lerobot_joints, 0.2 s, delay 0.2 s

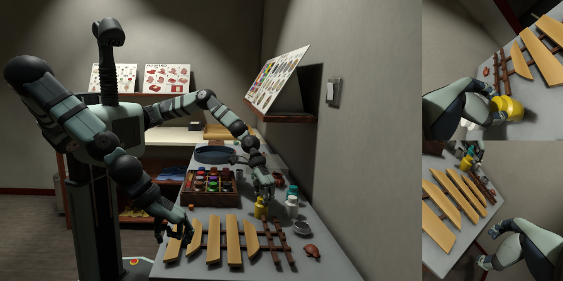R joints 145 35 4 106 3 -9 -52, 538 -289 908, 0 -1 -100, 91 41 -1, 45, tips 13 10 104, 20 68 105, 6 69 106, -8 34 55. L joints 113 10 32 67 10 -18 -46, 661 79 870, 0 0 -100, -81 59 -1, 27, tips 13 -17 105, 20 -56 106, 5 -57 105, -8 -34 55. Torso joints 668. Base. Camera 841 -712 1282, -42 87 -25, 90 44 1
{"right_j1.pos": 144.6, "right_j2.pos": 34.9, "right_j3.pos": 3.9, "right_j4.pos": 105.8, "right_j5.pos": 3.4, "right_j6.pos": -8.6, "right_j7.pos": -51.8, "right_grip.pos": 56, "right_thumb_x.pos": 12.7, "right_thumb_y.pos": 10.2, "right_thumb_z.pos": 104.2, "right_index_x.pos": 20.4, "right_index_y.pos": 68.1, "right_index_z.pos": 105.3, "right_middle_x.pos": 5.6, "right_middle_y.pos": 68.5, "right_middle_z.pos": 105.5, "right_ring_x.pos": -8.3, "right_ring_y.pos": 33.9, "right_ring_z.pos": 55.4, "left_j1.pos": 113.2, "left_j2.pos": 9.6, "left_j3.pos": 31.5, "left_j4.pos": 67.2, "left_j5.pos": 9.9, "left_j6.pos": -18.0, "left_j7.pos": -45.8, "left_grip.pos": 34, "left_thumb_x.pos": 12.6, "left_thumb_y.pos": -17.0, "left_thumb_z.pos": 104.7, "left_index_x.pos": 20.2, "left_index_y.pos": -56.3, "left_index_z.pos": 106.0, "left_middle_x.pos": 5.2, "left_middle_y.pos": -57.0, "left_middle_z.pos": 105.5, "left_ring_x.pos": -8.2, "left_ring_y.pos": -34.0, "left_ring_z.pos": 55.1, "t1.pos": 668.3, "forward.pos": 0.0, "left.pos": 0.0, "turn_left.pos": 0.0}

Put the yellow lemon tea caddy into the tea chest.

{"right_j1.pos": 144.7, "right_j2.pos": 34.9, "right_j3.pos": 3.8, "right_j4.pos": 105.9, "right_j5.pos": 3.4, "right_j6.pos": -8.5, "right_j7.pos": -51.9, "right_grip.pos": 57, "right_thumb_x.pos": 12.8, "right_thumb_y.pos": 10.3, "right_thumb_z.pos": 104.2, "right_index_x.pos": 20.4, "right_index_y.pos": 67.7, "right_index_z.pos": 105.3, "right_middle_x.pos": 5.6, "right_middle_y.pos": 69.2, "right_middle_z.pos": 105.4, "right_ring_x.pos": -8.3, "right_ring_y.pos": 34.3, "right_ring_z.pos": 55.7, "left_j1.pos": 117.2, "left_j2.pos": 9.9, "left_j3.pos": 31.8, "left_j4.pos": 68.3, "left_j5.pos": 11.1, "left_j6.pos": -20.5, "left_j7.pos": -44.8, "left_grip.pos": 13, "left_thumb_x.pos": 13.7, "left_thumb_y.pos": -33.8, "left_thumb_z.pos": 100.5, "left_index_x.pos": 19.2, "left_index_y.pos": -47.9, "left_index_z.pos": 103.7, "left_middle_x.pos": 5.2, "left_middle_y.pos": -50.4, "left_middle_z.pos": 103.1, "left_ring_x.pos": -8.2, "left_ring_y.pos": -34.0, "left_ring_z.pos": 52.1, "t1.pos": 668.3, "forward.pos": 0.0, "left.pos": 0.1, "turn_left.pos": 0.0}
